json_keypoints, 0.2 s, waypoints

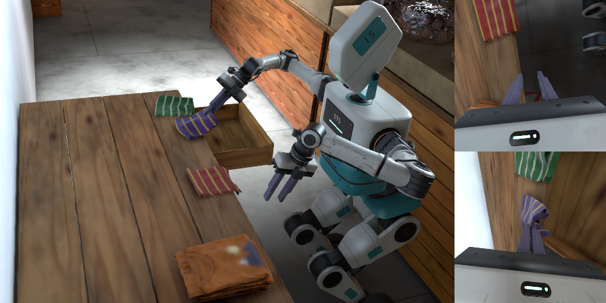R 535 -335 870, 74 13 -66, -67 4 -74, 4. L 486 258 881, 27 -20 -94, -96 -1 -28, 40. Base. Camera 1077 1447 1864, -29 -80 -53, -95 30 6
{"right": {"points": [446.6, -350.5, 949.2, 542.8, -335.1, 878.3, 527.0, -334.1, 860.9]}, "left": {"points": [452.6, 282.5, 994.1, 456.6, 257.8, 873.0, 514.5, 258.5, 889.7]}, "base": [0.0, 0.0, 0.000]}

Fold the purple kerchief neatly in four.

{"right": {"points": [424.9, -351.4, 930.4, 521.8, -335.7, 860.2, 504.7, -334.7, 841.5]}, "left": {"points": [452.5, 283.2, 993.9, 456.6, 257.6, 873.0, 514.5, 258.5, 889.8]}, "base": [0.3, 0.0, 0.000]}
